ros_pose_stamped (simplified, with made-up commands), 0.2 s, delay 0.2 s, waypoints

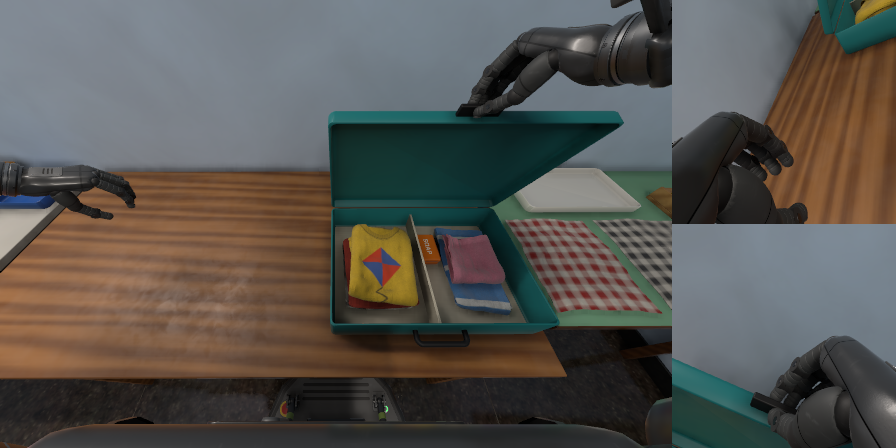R 463 -225 427, 31 34 -89, 94 0 33, 4, tips 15 39 123, 21 58 125, 4 59 124, -12 59 121, -28 57 110. L 450 506 203, 13 -17 -98, -58 79 -21, 36, tips 15 -21 124, 21 -72 125, 4 -72 125, -13 -73 122, -28 -74 110. Base. Head 0 48. Camera 101 1 587, 62 0 -78, 0 -100 0
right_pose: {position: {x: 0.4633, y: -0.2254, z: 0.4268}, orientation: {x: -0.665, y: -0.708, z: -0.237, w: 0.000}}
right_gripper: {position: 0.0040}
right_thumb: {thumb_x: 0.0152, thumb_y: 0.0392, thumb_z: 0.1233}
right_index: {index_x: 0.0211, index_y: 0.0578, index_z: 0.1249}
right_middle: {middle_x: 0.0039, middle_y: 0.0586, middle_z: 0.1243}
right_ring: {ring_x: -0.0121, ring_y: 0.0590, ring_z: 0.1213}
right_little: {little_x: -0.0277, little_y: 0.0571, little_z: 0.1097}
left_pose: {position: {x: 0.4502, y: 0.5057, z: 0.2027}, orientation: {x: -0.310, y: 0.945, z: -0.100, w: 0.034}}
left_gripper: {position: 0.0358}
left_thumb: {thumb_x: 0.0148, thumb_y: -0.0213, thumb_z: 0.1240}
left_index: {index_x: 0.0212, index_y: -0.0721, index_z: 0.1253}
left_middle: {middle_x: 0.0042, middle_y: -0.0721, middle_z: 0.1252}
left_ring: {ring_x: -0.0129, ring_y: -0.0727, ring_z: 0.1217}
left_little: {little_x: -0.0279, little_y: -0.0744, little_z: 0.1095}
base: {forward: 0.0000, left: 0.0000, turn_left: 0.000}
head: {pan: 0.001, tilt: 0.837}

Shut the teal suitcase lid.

right_pose: {position: {x: 0.4513, y: -0.2254, z: 0.4228}, orientation: {x: -0.665, y: -0.707, z: -0.238, w: 0.001}}
right_gripper: {position: 0.0000}
right_thumb: {thumb_x: 0.0172, thumb_y: 0.0507, thumb_z: 0.1192}
right_index: {index_x: 0.0208, index_y: 0.0518, index_z: 0.1227}
right_middle: {middle_x: 0.0040, middle_y: 0.0575, middle_z: 0.1242}
right_ring: {ring_x: -0.0127, ring_y: 0.0574, ring_z: 0.1213}
right_little: {little_x: -0.0269, little_y: 0.0560, little_z: 0.1088}
left_pose: {position: {x: 0.4505, y: 0.5067, z: 0.2018}, orientation: {x: -0.312, y: 0.944, z: -0.100, w: 0.033}}
left_gripper: {position: 0.0359}
left_thumb: {thumb_x: 0.0150, thumb_y: -0.0217, thumb_z: 0.1240}
left_index: {index_x: 0.0212, index_y: -0.0717, index_z: 0.1252}
left_middle: {middle_x: 0.0043, middle_y: -0.0713, middle_z: 0.1252}
left_ring: {ring_x: -0.0129, ring_y: -0.0722, ring_z: 0.1216}
left_little: {little_x: -0.0279, little_y: -0.0743, little_z: 0.1095}
base: {forward: 0.0006, left: 0.0005, turn_left: 0.000}
